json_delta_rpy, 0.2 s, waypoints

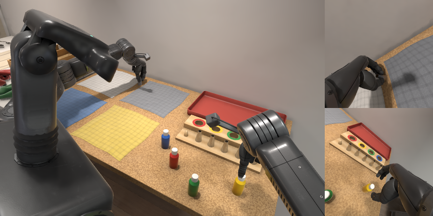R 505 -188 918, 0 0 -100, 96 29 0, 49, tips 15 15 125, 24 79 125, 6 79 125, -10 40 66, -21 39 60. L 674 530 834, 0 0 -100, -90 -43 0, 8, tips 15 -35 124, 24 -56 125, 6 -60 125, -10 -40 61, -21 -40 55. Base. Camera 56 -351 1380, 55 62 -56, 76 -65 3

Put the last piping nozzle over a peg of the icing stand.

{"right": {"position": {"x": 0.1, "y": -0.1, "z": -0.1}, "thumb": {"thumb_x": 0.1, "thumb_y": -0.2, "thumb_z": 0.0}, "index": {"index_x": 0.0, "index_y": 0.1, "index_z": 0.0}, "middle": {"middle_x": 0.0, "middle_y": 0.1, "middle_z": 0.0}, "ring": {"ring_x": -0.1, "ring_y": 0.2, "ring_z": 0.1}, "little": {"little_x": 0.3, "little_y": -0.1, "little_z": -0.1}}, "left": {"position": {"x": 0.0, "y": 0.2, "z": -0.2}, "grip": 0.00, "thumb": {"thumb_x": 0.5, "thumb_y": -7.5, "thumb_z": -2.5}, "index": {"index_x": -0.5, "index_y": 1.9, "index_z": -0.8}, "middle": {"middle_x": -0.2, "middle_y": 4.4, "middle_z": -1.9}, "ring": {"ring_x": 0.0, "ring_y": 0.0, "ring_z": -2.5}, "little": {"little_x": -0.1, "little_y": 0.0, "little_z": -2.3}}}
